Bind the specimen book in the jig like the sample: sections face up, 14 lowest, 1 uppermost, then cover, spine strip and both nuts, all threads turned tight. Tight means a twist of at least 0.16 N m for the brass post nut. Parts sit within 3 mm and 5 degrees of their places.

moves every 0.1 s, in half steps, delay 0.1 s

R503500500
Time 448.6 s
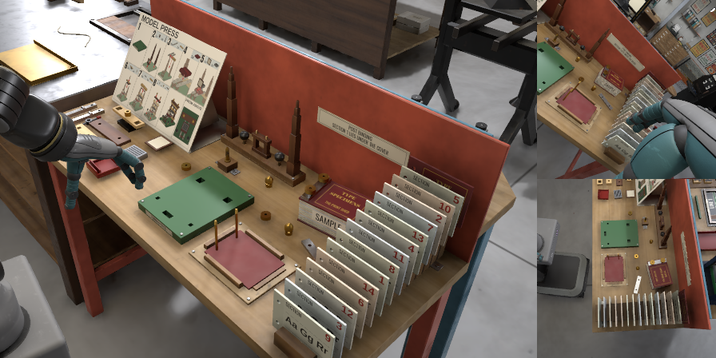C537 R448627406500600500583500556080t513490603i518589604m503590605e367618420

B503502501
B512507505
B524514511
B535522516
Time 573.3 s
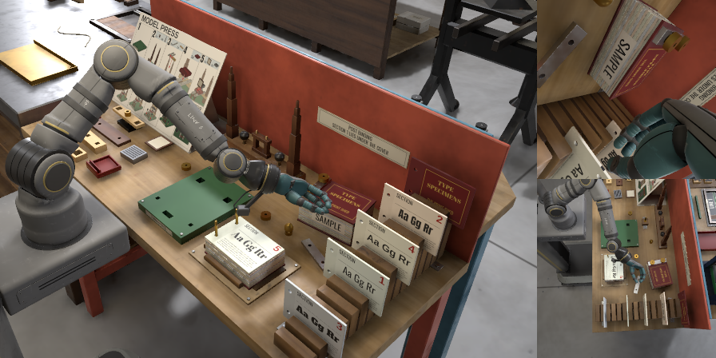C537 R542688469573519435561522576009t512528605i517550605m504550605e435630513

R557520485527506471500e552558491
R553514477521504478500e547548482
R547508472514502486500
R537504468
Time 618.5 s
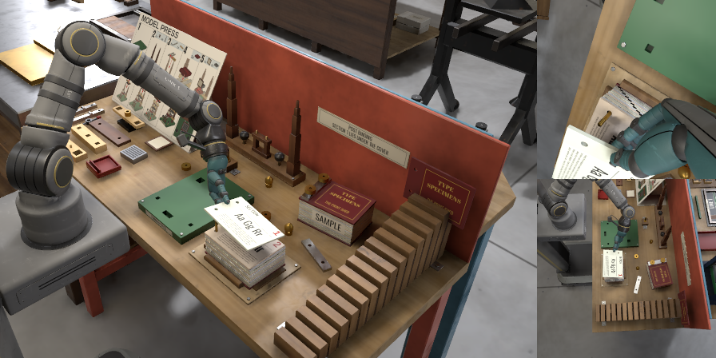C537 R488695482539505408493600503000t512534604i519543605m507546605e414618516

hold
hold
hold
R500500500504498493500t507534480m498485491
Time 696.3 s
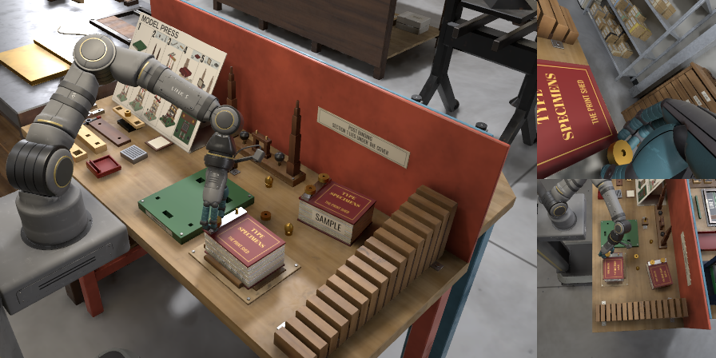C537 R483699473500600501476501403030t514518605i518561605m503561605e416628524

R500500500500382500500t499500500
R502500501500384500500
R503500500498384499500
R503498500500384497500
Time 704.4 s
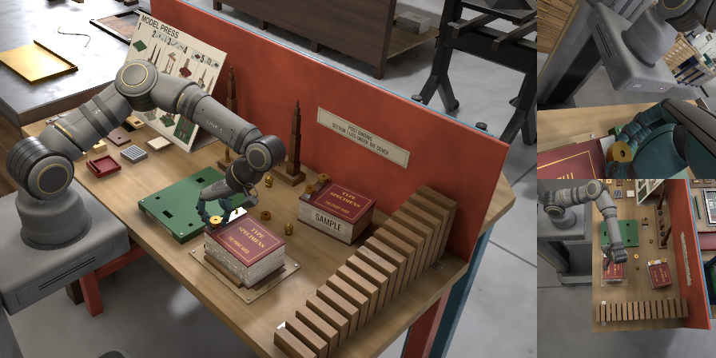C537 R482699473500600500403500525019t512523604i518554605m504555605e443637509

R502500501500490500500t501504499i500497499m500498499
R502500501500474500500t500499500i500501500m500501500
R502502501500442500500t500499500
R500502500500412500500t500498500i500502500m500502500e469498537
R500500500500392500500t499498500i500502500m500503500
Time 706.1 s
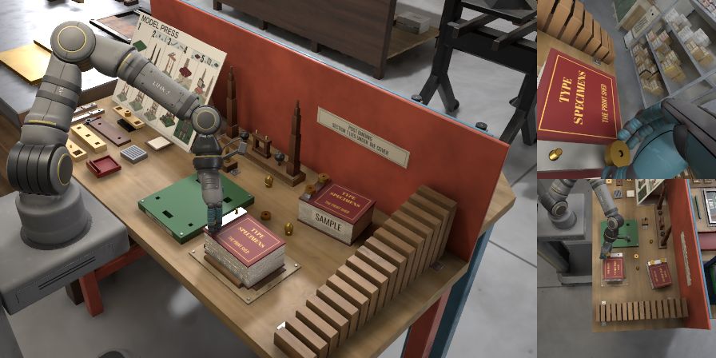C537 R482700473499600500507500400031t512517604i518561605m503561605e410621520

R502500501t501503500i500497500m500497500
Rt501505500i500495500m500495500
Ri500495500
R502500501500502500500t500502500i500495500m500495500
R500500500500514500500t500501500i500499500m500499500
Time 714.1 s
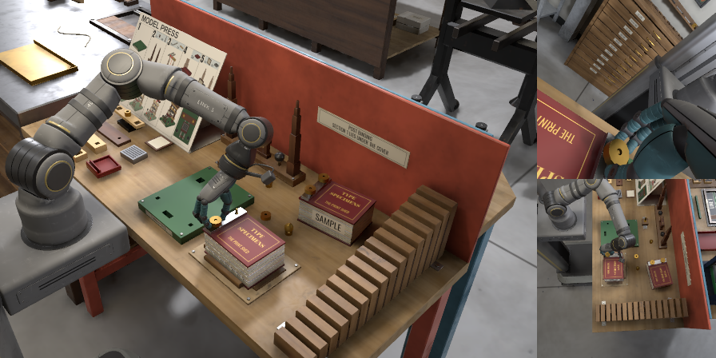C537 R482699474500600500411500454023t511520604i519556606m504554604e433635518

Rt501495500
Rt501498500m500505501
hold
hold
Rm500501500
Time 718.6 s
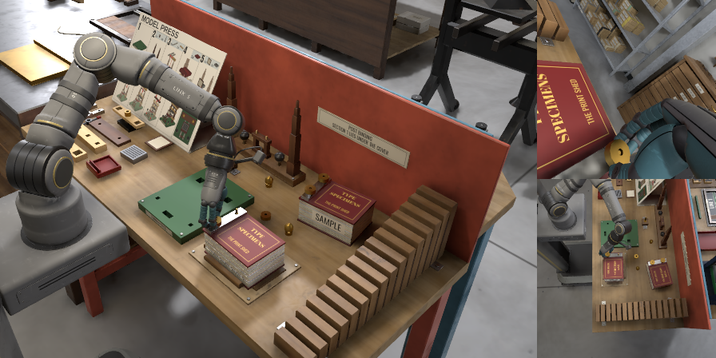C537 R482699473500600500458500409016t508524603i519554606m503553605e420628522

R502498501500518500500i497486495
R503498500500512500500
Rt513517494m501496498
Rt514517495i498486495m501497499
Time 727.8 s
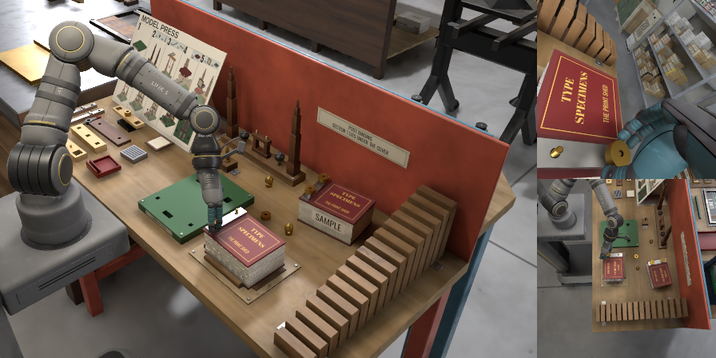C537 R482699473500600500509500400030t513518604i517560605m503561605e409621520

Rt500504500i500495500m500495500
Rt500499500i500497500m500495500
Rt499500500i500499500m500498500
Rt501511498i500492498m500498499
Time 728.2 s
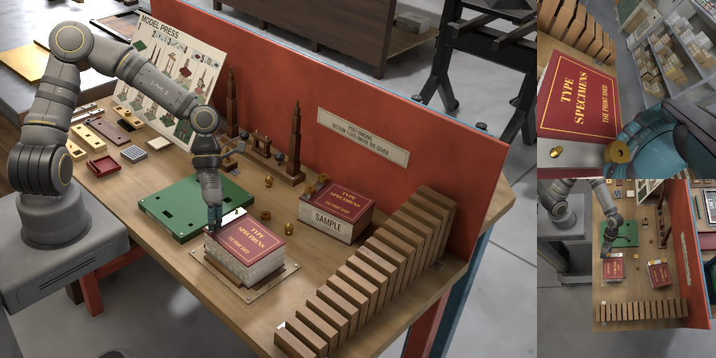C537 R482699473500600500509500400021t513521604i518556606m503555605e409620520

Rt502522493i500486495m500496498
Rt502518495i500488496
Rt501518494i499487495
Rt501519493i498486495m501496498
hold
Rt502520493i499485495
hold
Rt502523492i500483494m500495498
Rt503526490i499481493m500494498
Rt503527489
hold
R501500498500502500500t502523491i500483494m500495498
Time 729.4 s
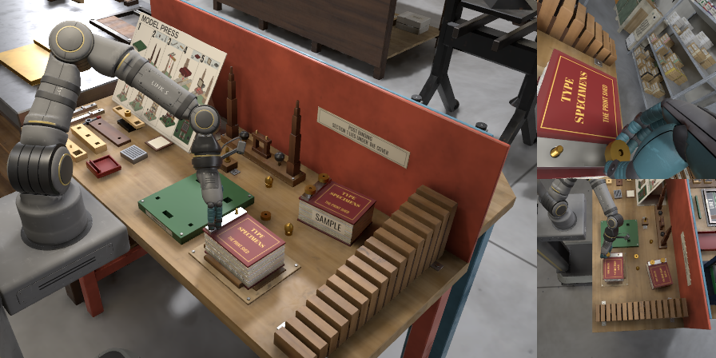C537 R482699473500600500509500400018t513523604i516555605m503553604e409621520

R501500498500514500500t501518494i501486495m500497499
R501500498500526500500
R501500498500536500500t502520493i500485495m501496499
R501500498500538500500t502518495i499487496m501497499
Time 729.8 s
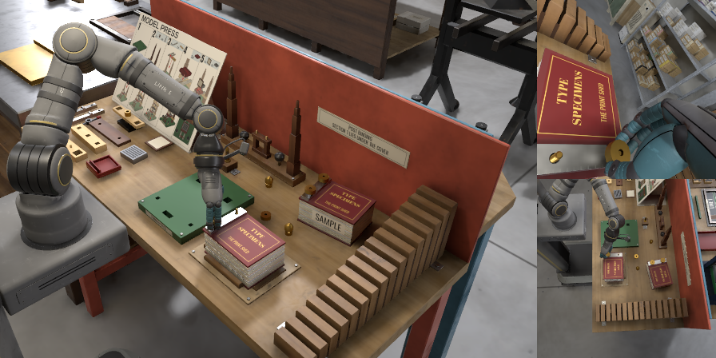C537 R482699473500600500496500400018t511523604i518555605m503554604e411623521

R500500500500540500500t504520493i499485495m500496498
R500500500500538500500t505519494i499487496
R500500500500538500500
R500498500500538500500t508522493i499485495
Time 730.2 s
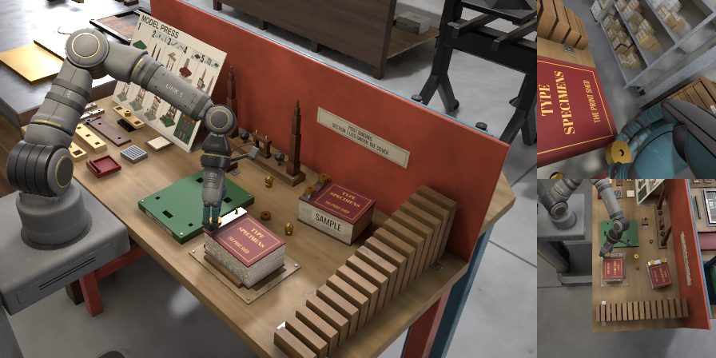C537 R482699473500600500475500403018t509524604i518554605m503553604e415626522

R500498500500540500500t509524490i499483493m501495498
R500500500502538501500t510525490i499482493m501494498
R498500499502534501500i498483493
R500500500500528500500t512524491
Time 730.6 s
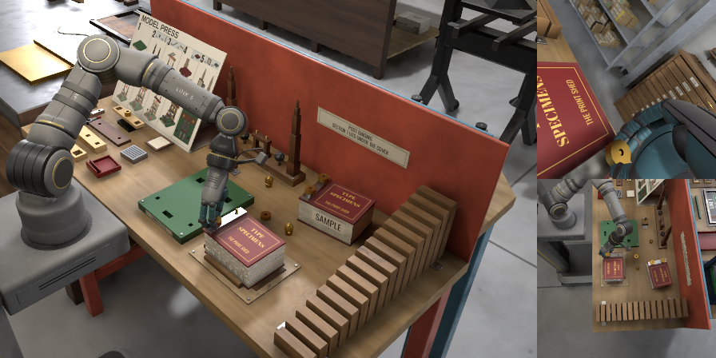C537 R482699473500600500451500413016t506525603i519553605m504554604e422629522

R500498500500522500500
R500498500500518500500t515522492i498485494
Rt516521492m499494498
R500500500500508500500i499486495m499495498
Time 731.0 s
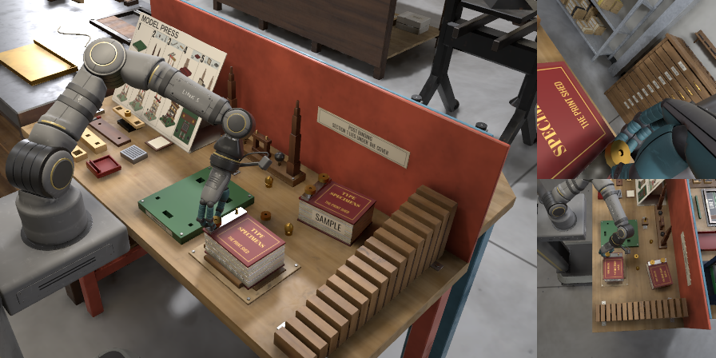C537 R482699473500600500442500419017t506525603i518554605m504554604e424631521

Rt517521492
Rt517520493m500497499
hold
Rt511515496i498489497m500499500
Rt504505499i499496499
Rt500499500i500501500m500501500
Rt500499500i500501500
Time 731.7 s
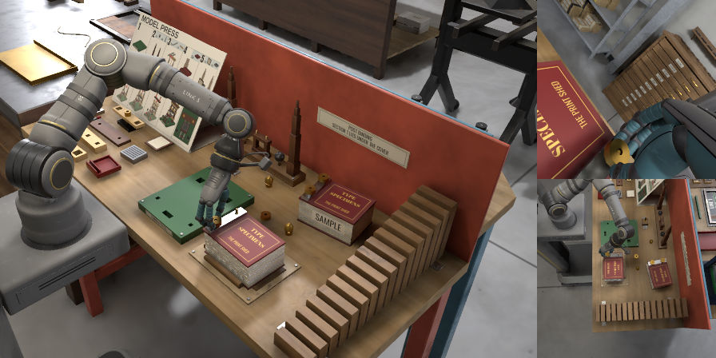C537 R482699474500600500440500420017t506524603i520555605m503553604e424631521

Rt501498500i500502500m500502500
Rt501498500i500502500m500503500
Rt502494500i500506500m500507500
Rt505493501i499505500m500507501
Rt505495501i498503500m501505501
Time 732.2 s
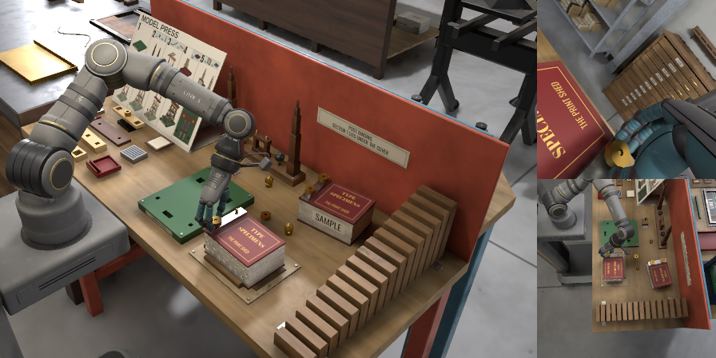C537 R482699473500600500440500420025t507520603i520558605m503557604e425631521

Rt504499501i498501500
hold
hold
R501492498t501498500i500503500m500503500
R500482500500498500500
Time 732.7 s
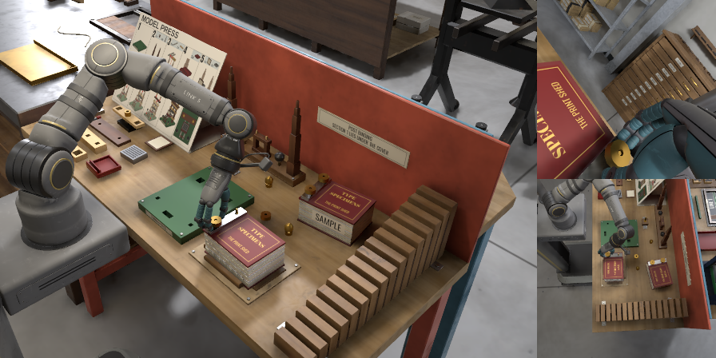C537 R482699473500600500440500420033t512516605i518562605m504562605e425631521

R502464504500492500500e487492503
R505454512499486502500e482490503
R523456529495476506500
R541470547489468509500
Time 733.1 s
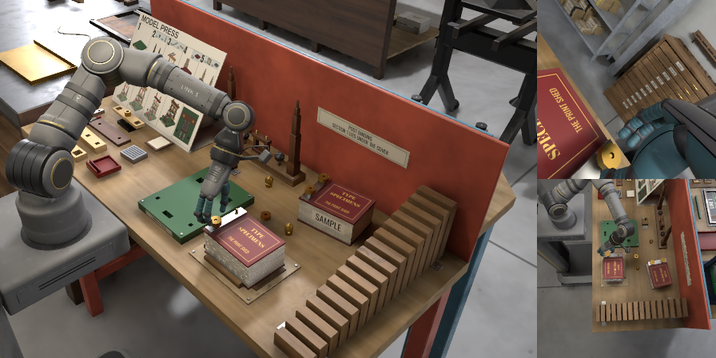C537 R482694474500600500443500418037t512514605i518565605m503564605e423629521

R563488565485460511500
R575506576484456513500
R580522579489458509500
R579534577496462505500
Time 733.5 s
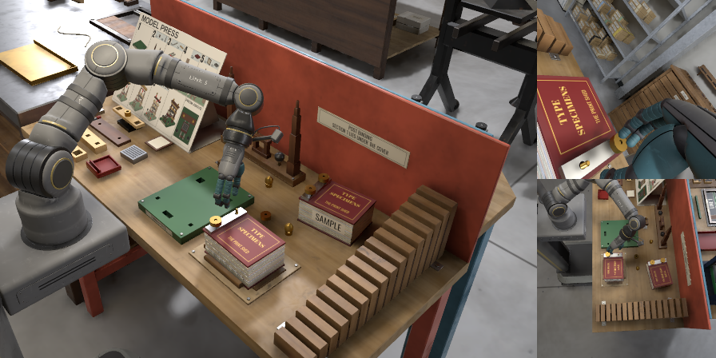C537 R492691484494599491463490408037t512514605i518565605m503564605e425634523

R573548571507468498500
R567558566515474492500
R555566553518480491500
R542568540518486491500
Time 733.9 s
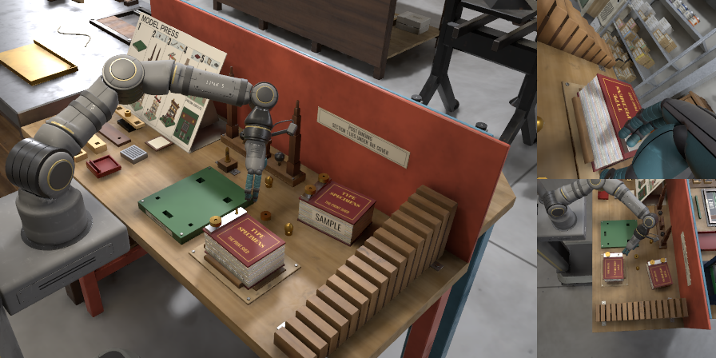C537 R505698498495599491484490402037t512514605i518565605m503564605e431642523

R523566522
R511562509505496497500
R503550503
R501536498
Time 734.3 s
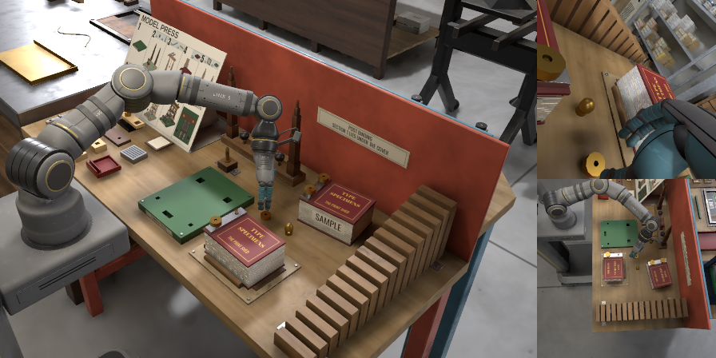C537 R511712503499600498490498400037t512514605i518565605m503564605e435648523

hold
R500508497
hold
hold
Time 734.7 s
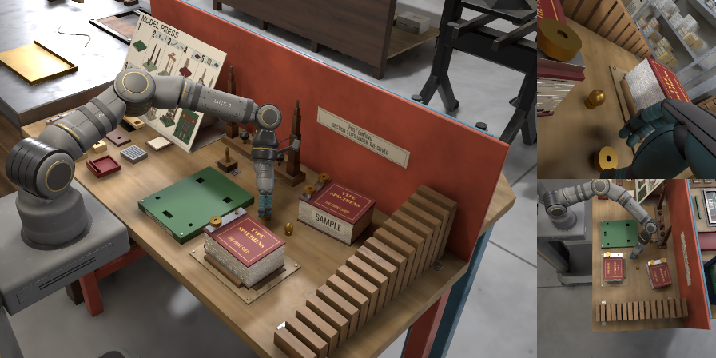C537 R511715503500600498491498400037t512514605i518565605m503564605e435649523

R500498500
R500500500
R500508500
R501518498
R501524498
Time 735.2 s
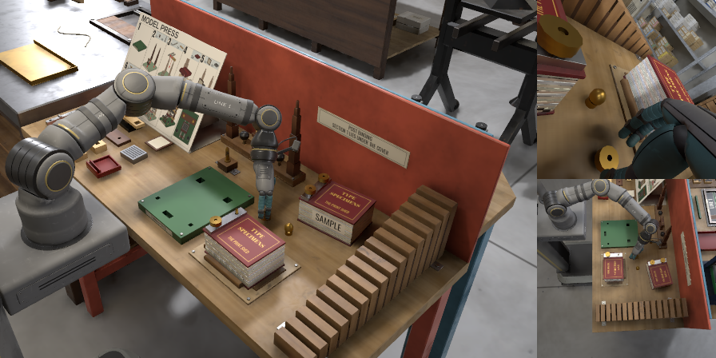C537 R511716503500600498491498400037t512514605i518565605m503564605e435649523

R501524498
R500518500
hold
hold
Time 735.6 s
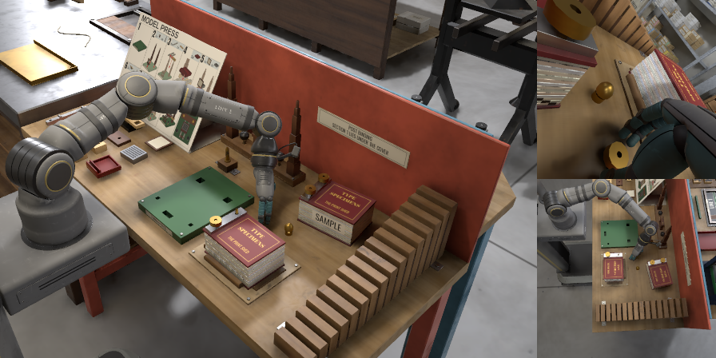C537 R511720503500600498490498400037t512514605i518565605m503564605e436651523

hold
Rt500504500i500497500m500498500
Rt500509500i500491500m500492500
Rt500512500i500488500m500488500
Rt500502500i500498500m500499500
Rt501506499i500497499m500499500
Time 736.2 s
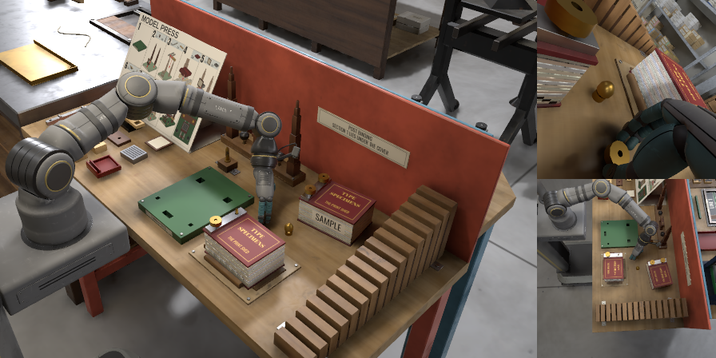C537 R511720503500600498491498400023t512521605i518557606m503557605e436651523

Rt501511497i499494498m500499499
Rt501514496i499491497m500496498
Rt501512497m500497499
Ri500490497m500496499
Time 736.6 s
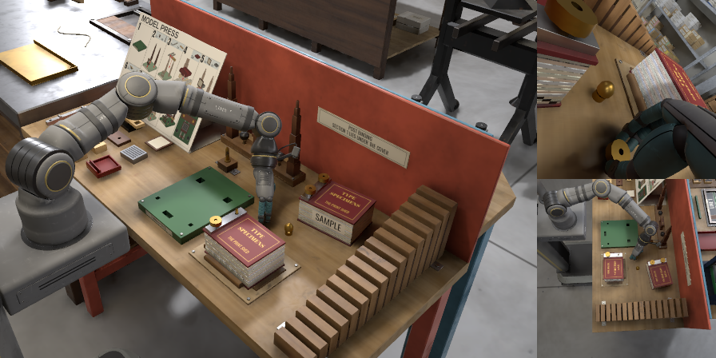C537 R511720503500600498491498400020t512524604i518557605m503556605e436651523

Rt501512497
Rm500497499
hold
R501498498
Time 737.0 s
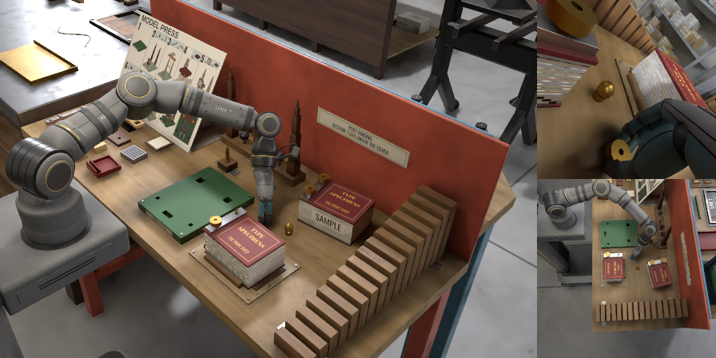C537 R511720503500600498491498400019t512524604i518556605m503556605e436651523

R501492498
R501484498
R500464500500494500500
R500444500500488500500
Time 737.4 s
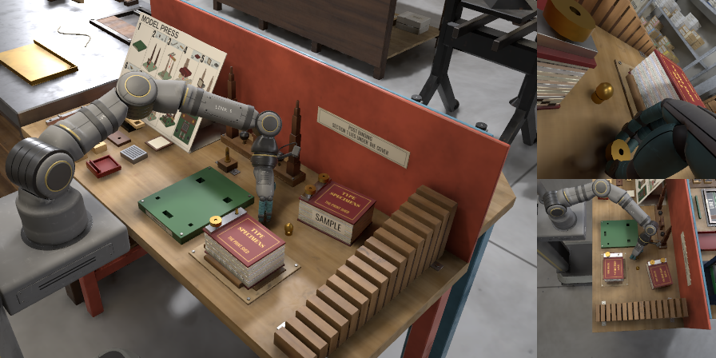C537 R511719503500600498490498400019t512524604i518556605m503556605e436651523

R497422497500476500500
R491412489500466500500e450438510
R478408474500454500500
R466412459500446500500
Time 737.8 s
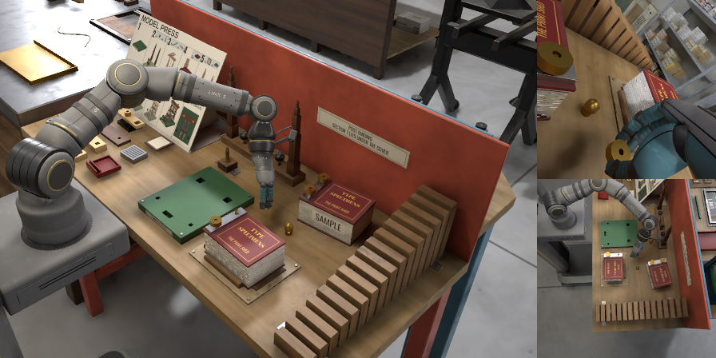C537 R510705502500600498507498400019t512524604i518556605m503556605e427639525

R455424447500438500500
R451436443500434500500
R449452442499434502500
R451468443499434502500
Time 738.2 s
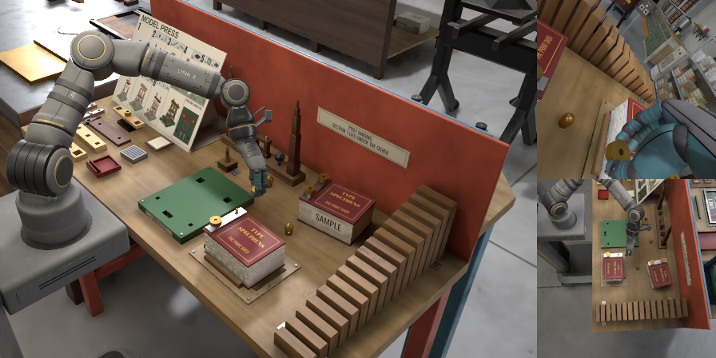C537 R503693495501600499539499408019t512524604i518556605m503556605e415625522

R457484449499440502500
R463498456500448500500
R477508471500466500500t503512496
R487512484499480502500
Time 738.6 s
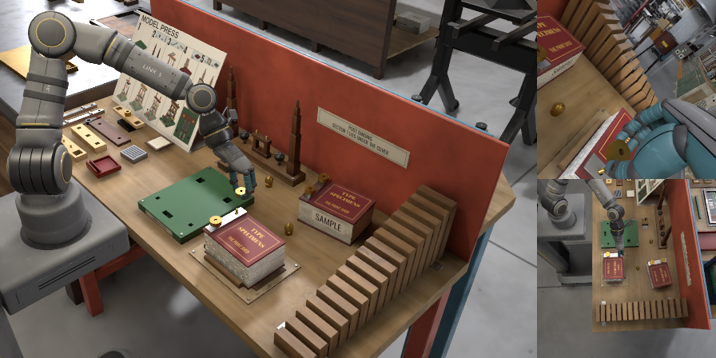C537 R495688485501600499571498430019t512524604i518556605m503556605e402611509

R497510495
hold
hold
hold
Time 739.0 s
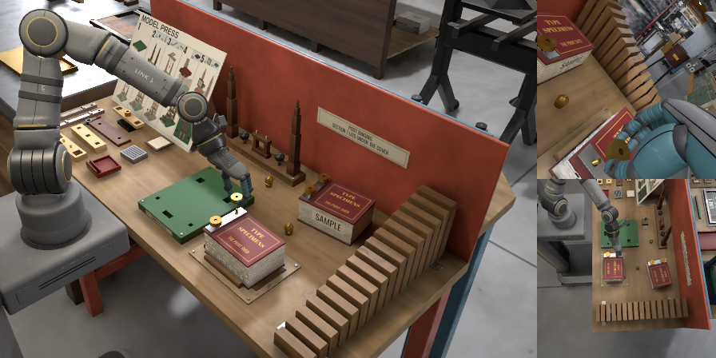C537 R493690483501600499577499437019t513524604i518556605m503556604e401609506

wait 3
R503500500
hold
Rt501512497
hold
hold
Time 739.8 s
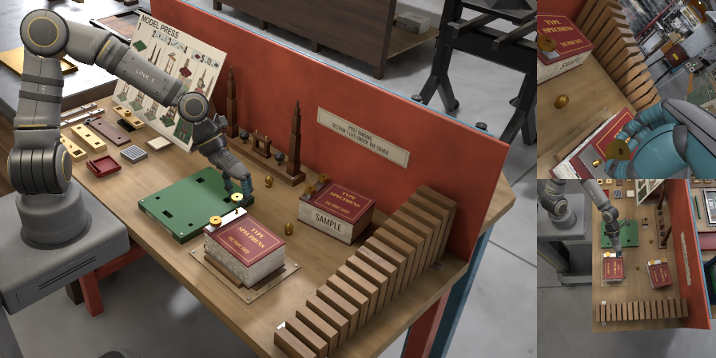C537 R494690483501600499577499436019t513524604i518556605m503556604e402609506

R500510500498500499500
R500520500
R499528502
R500526500498500499500
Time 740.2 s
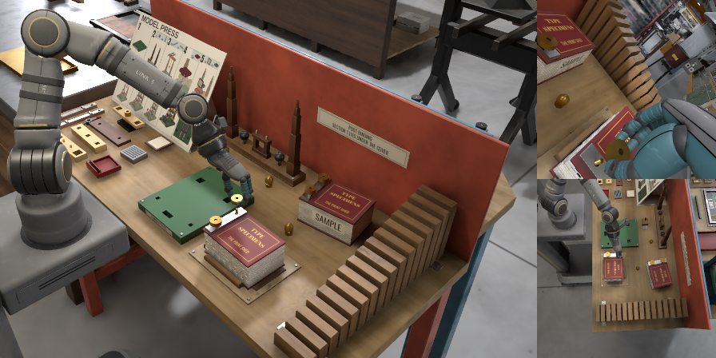C537 R493692483501600498577498436019t513524604i518556605m503556604e402609508

R500520500
R500514500
hold
hold
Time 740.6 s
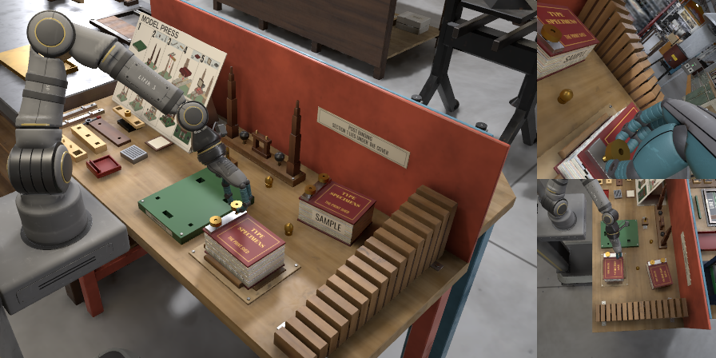C537 R493696483502600497577497436019t513524604i518556605m503556604e403611510

hold
R503498500
R503494500
hold
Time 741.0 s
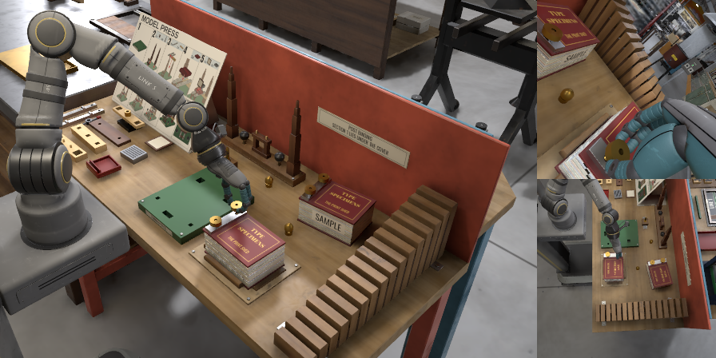C537 R493696484502600497577497436019t513524604i518556605m503556604e403611510

hold
R502502501
R502506501
hold
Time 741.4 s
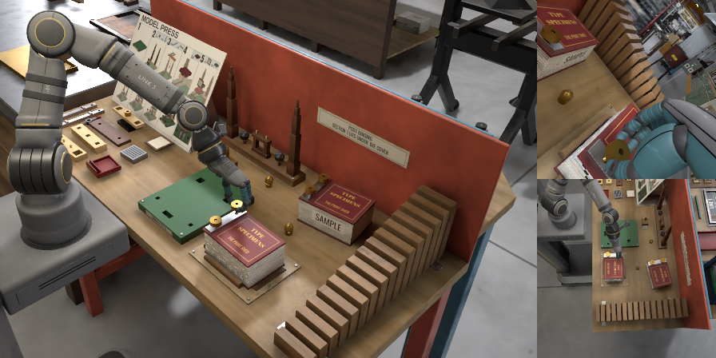C537 R493696484502600497577497436019t513524604i518556605m503556604e403611510

hold
hold
R501498498
R500494500
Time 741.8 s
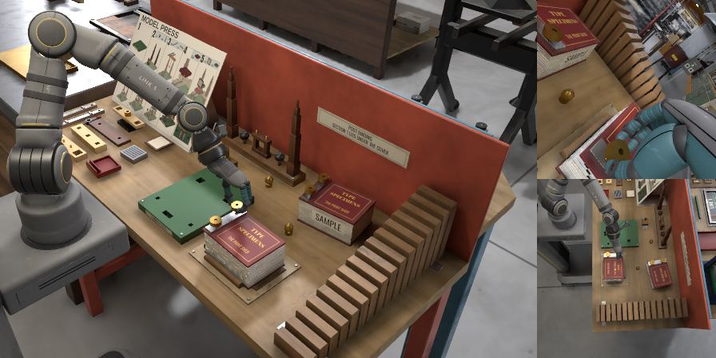C537 R493696484502600497577497436019t513524604i518556605m503555604e404611510

hold
R500496500
R501502498
R501506498
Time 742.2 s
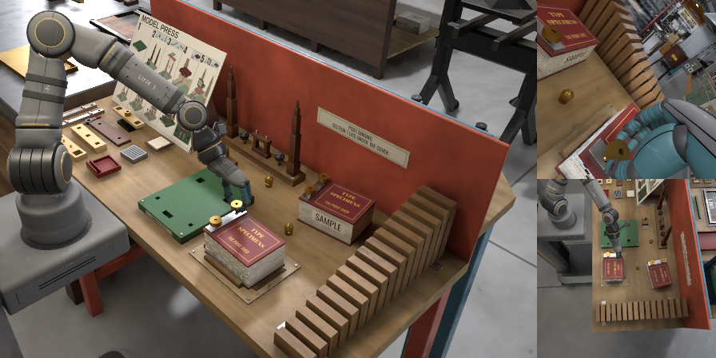C537 R493696484502600497577497436019t513524604i518556605m503555604e403611510

hold
hold
R500500500t500512497
hold
